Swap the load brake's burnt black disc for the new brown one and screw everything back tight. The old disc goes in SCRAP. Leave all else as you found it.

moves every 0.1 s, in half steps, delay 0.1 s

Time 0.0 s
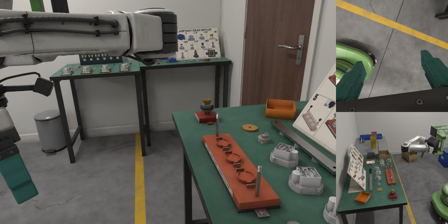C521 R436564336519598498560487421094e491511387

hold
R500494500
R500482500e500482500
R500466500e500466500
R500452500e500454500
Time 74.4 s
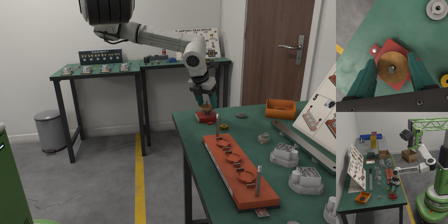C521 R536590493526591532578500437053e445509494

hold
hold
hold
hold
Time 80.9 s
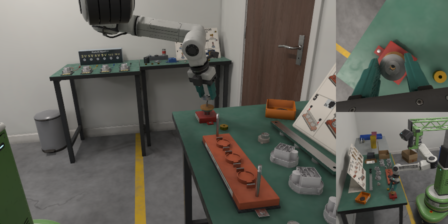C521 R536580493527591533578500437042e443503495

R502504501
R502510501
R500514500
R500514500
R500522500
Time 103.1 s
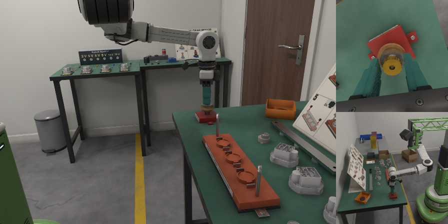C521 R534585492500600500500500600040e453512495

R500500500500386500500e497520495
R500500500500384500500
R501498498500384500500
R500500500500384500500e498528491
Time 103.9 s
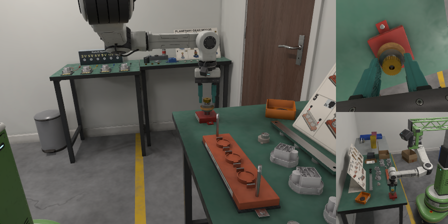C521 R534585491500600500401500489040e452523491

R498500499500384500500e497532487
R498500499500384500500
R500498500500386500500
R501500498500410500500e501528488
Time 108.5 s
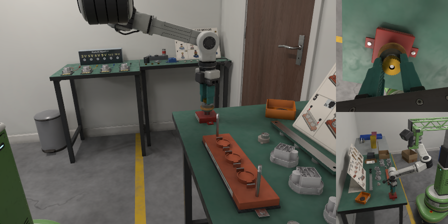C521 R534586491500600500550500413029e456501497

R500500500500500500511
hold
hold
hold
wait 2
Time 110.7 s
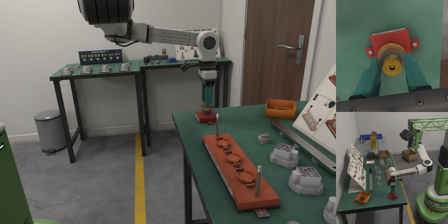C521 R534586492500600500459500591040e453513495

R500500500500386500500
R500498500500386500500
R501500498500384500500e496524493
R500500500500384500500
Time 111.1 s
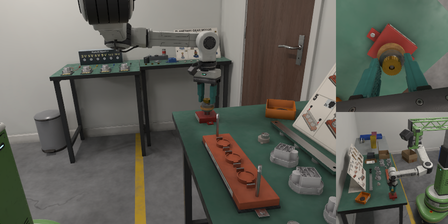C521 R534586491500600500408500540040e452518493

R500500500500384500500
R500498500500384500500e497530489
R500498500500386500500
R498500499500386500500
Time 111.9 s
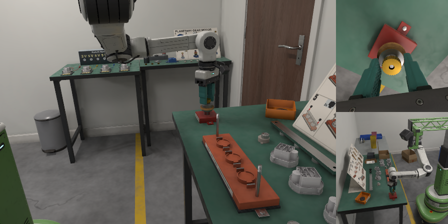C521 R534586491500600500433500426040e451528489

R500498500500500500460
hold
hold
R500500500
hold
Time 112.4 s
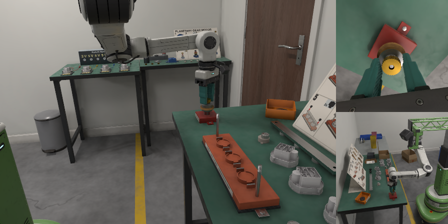C521 R534585492500600500433500426030e452528489

hold
hold
hold
R500500500500526500500
R500500500500570500500e499478510
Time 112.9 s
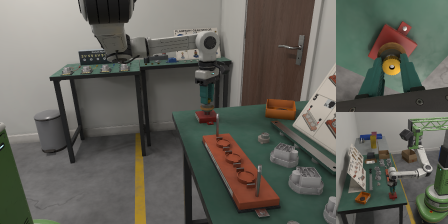C521 R534585492500600500428500430029e452528489

R500500500500602500500
R498500499500614500500e501466513
R498500499500616500500
R498500499500616500500e503468511
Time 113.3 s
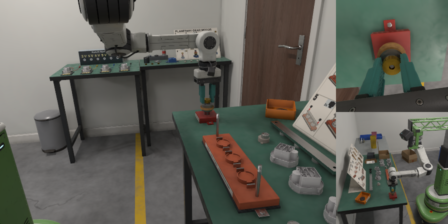C521 R534585492500600500400500501029e452521492

R498500499500614500500
R498500499500614500500e504472509
R498500499500616500500
R498500499500616500500e502470509
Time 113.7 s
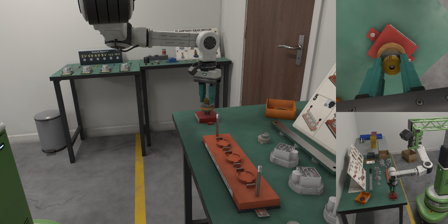C521 R534586492500600500442500581029e453515494

R498500499500616500500
R498500499500616500500
R498500499500616500500e503478505
R498500499500614500500
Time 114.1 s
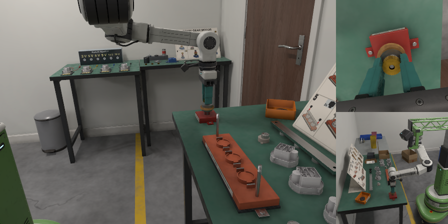C521 R534586492500600500512500599029e454510495

R498500499500614500500e503478505
R498500499500616500500
R498500499500616500500e501478504
R498500499500616500500
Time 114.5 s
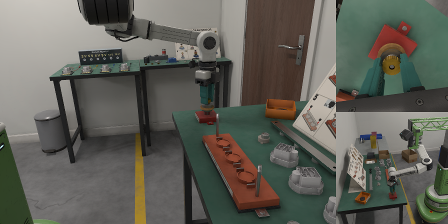C521 R534586491500600500581500558029e455506496

R498500499500616500500
R498500499500616500500e503484503
R498500499500616500500
R498500499500616500500
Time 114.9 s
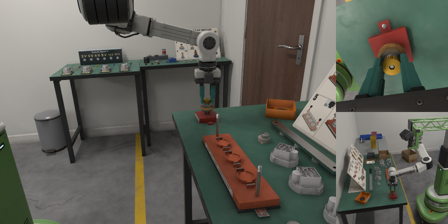C521 R534586491500600500595500468029e456503497

R500500500500614500500e501484502
R500500500500614500500
R500500500500590500500
R500500500500546500500
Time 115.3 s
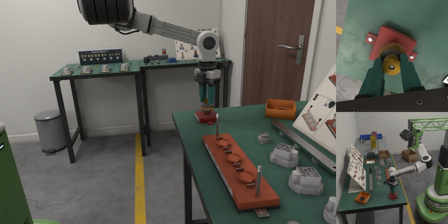C521 R534586491500600500555500416029e456500497

R500500500500514500500
hold
hold
R500500500500500500511
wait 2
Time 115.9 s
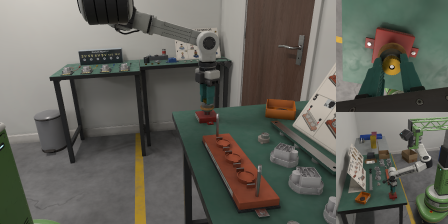C521 R534586491500600500549500413029e456500497

hold
hold
hold
R498500499500492500500
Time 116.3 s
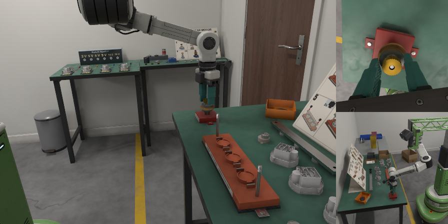C521 R534586492500600500550500413040e456501497

R498500499500452500500e500498500
R500500500500412500500
R500498500500390500500
R500500500500386500500e494512498
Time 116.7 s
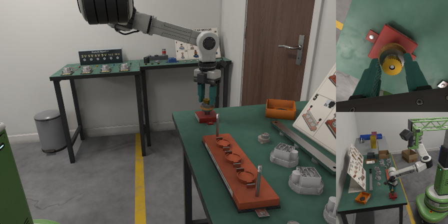C521 R534586492500600500587500450040e456502497

R501500498500384500500
R501500498500384500500
R500498500500386500500e497516497
R500498500500386500500
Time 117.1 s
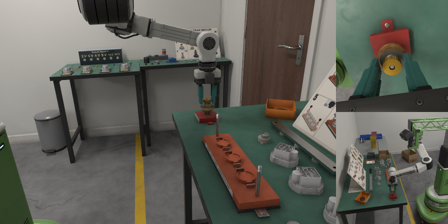C521 R534586491500600500595500531040e455505497

R500500500500384500500e497514497
R500500500500384500500
R500500500500386500500
R500500500500386500500e495518496
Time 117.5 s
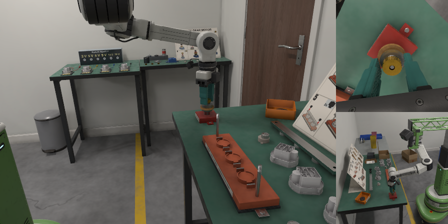C521 R534586491500600500531500595040e454509496

R498500499500384500500
R500498500500384500500e499518496
R501498498500386500500
R500500500500386500500
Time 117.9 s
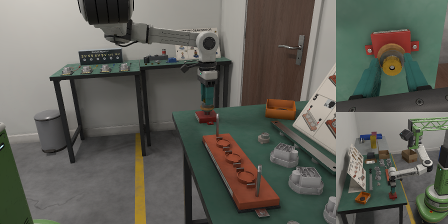C521 R534586491500600500451500587040e453513495

R500500500500386500500e496526493
R500500500500384500500
R500500500500384500500e498522493
R498500499498386499500
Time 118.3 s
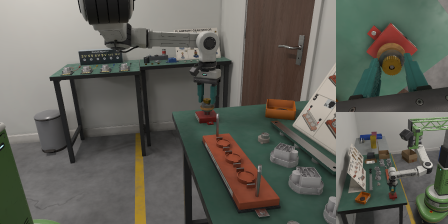C521 R534586491500600500405500532040e452519493

R500498500500386500500
R500500500500384500500e499528489
R500500500500384500500
R498500499500386500500
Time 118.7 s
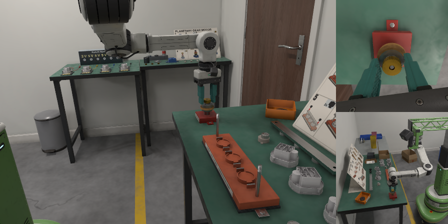C521 R534586492500600500413500451040e451525491

R501500498500386500500e500534485
R502498501500392500500
R500498500500432500500
R498500499500474500500
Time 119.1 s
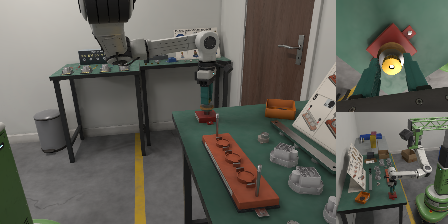C521 R534586491500600500467500406040e452532488

R500500500
R500500500500500500460
hold
hold
hold
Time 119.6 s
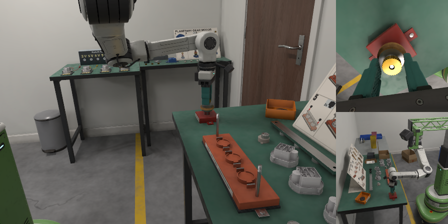C521 R534586492500600500467500405035e452532488

hold
hold
hold
hold
R501498498500508500500
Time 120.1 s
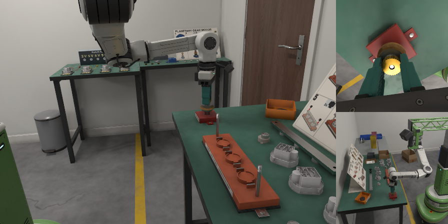C521 R534586492500600500467500406029e452532488

R501498498500546500500e499480510
R501498498500590500500
R501498498500612500500e500462516
R501498498500614500500
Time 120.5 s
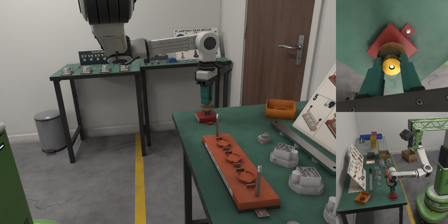C521 R534586492500600500424500435029e452527490

R501498498500616500500e502464515
R501498498500616500500
R499498498500616500500e501470511
R499498498500616500500
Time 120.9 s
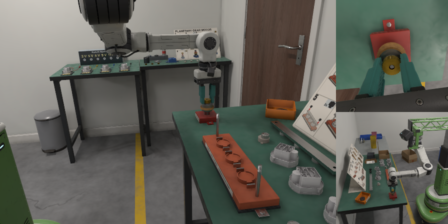C521 R534586492500600500400500503029e452520493

R499500498500616500500e501468511
R499500498500616500500
R499500498500614500500
R499500498500614500500e502474507
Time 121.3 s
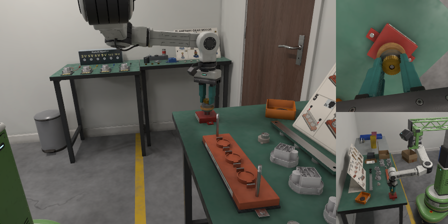C521 R535586492500600500435500576029e453514494

R497500497500616500500
R496500499500616500500
R496500499500616500500e505476505
R496500499500616500500
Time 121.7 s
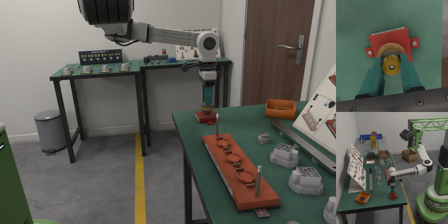C521 R535586491501600500523500597029e454509496

R498500499500616500500
R498500499500616500500e505480504
R498500499502614501500
R498500501502614501500
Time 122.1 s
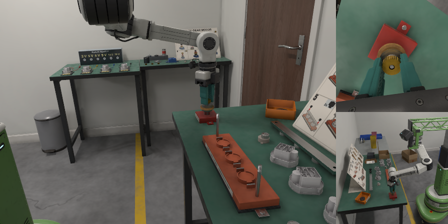C521 R535586491500600500583500557029e455505496

R498500501500616500500
R498498501500618500500e505480504
R498498499500618500500
R498498499500610500500
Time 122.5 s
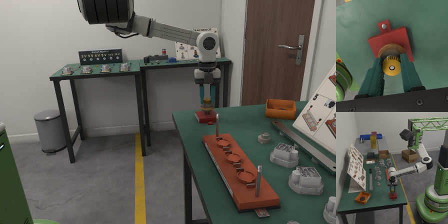C521 R534586492500600500595500468029e456502497

R499498498500572500500
R498500499500530500500
hold
R500500500
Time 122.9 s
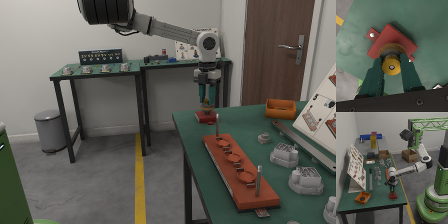C521 R534586491500600500580500440029e456502497

hold
R500500500500518500500
R500500500500544500500e506488502
R500500500500564500500
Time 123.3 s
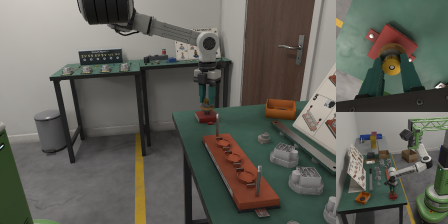C521 R534586491500600500567500426030e456501497

R500500500501572498500
R500498500501560498500
R500498500500532500500
hold
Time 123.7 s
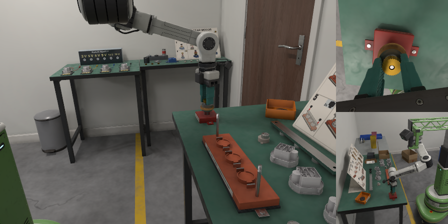C521 R534586492500600500539500408030e457500497

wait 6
R500496500500500500513
hold
hold
hold
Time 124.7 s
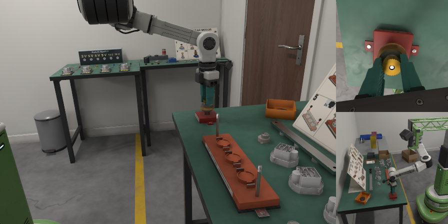C521 R534586492500600500539500408038e457500497

hold
hold
R498494499500500500540
R498480499500500500540
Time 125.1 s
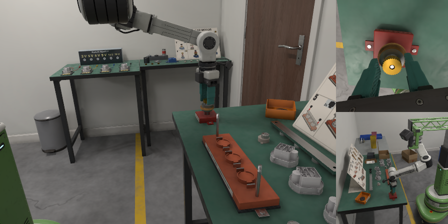C521 R534585492500600500539500408056e457499497

R499458498503500497540
R497436495506500493534e481454501
R494426492513500489500
R491428489524500482500
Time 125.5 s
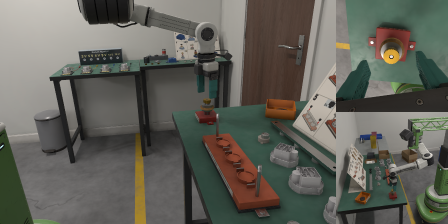C521 R533572490506600507539504408092e453491497

R489436487529500477500
R488442484530500475500
R489450487527500476500
R491462489521500483500
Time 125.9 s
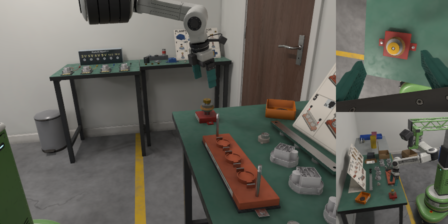C521 R531561488521594526541516410094e443482495

R496476493513500489500
hold
hold
hold
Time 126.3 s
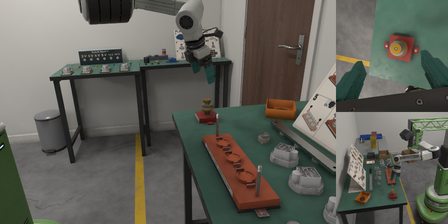C521 R531558487525592531542519411094e441480495

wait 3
R498502499
hold
R500500500
hold
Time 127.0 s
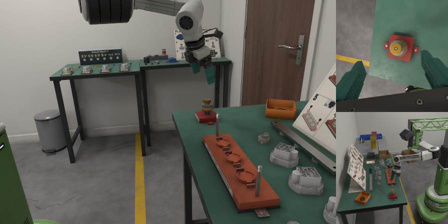C521 R531559487525592531542519411094e441480495

hold
hold
hold
hold
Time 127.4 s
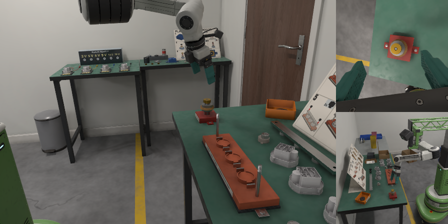C521 R531559487525592531542519411094e441480495

hold
hold
hold
hold
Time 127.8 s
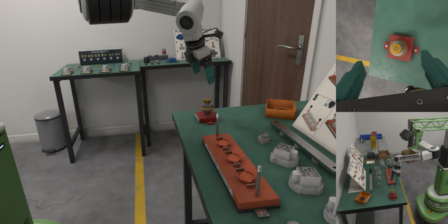C521 R531559487525592531542519411094e441480495

done
